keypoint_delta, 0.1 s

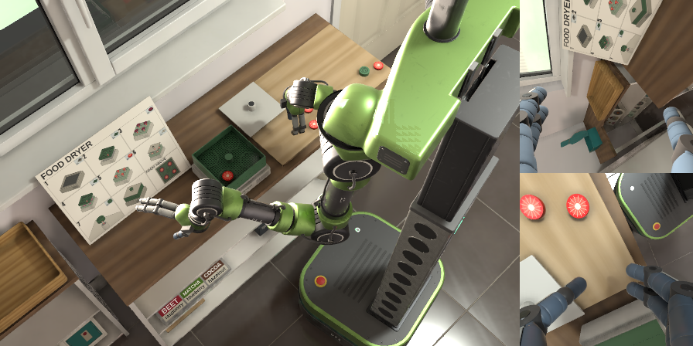R 35 1646 1102, -3 100 -7, 32 -6 -95, 44, tips 0 -31 145, 12 30 147, -12 30 147. L -332 1443 664, -82 54 20, 49 83 -25, 126, tips 0 75 145, 12 -74 147, -12 -74 147. Camera 1763, -4 87 49, 100 5 0

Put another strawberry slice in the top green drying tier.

R544531532518498519491502504t500500500i500500500m500501500 L500500500
